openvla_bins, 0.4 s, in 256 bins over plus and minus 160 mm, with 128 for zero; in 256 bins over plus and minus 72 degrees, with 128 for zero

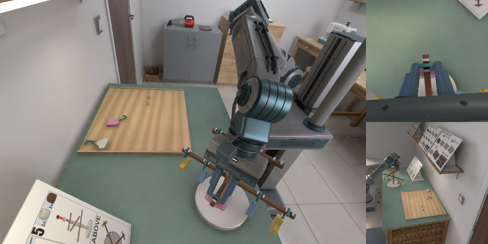R 78 158 403, -28 88 39, -80 -43 41, 22. Base. Camera 597, 8 -76 -64

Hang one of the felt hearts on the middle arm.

128 131 131 127 128 128 84 128 128 128
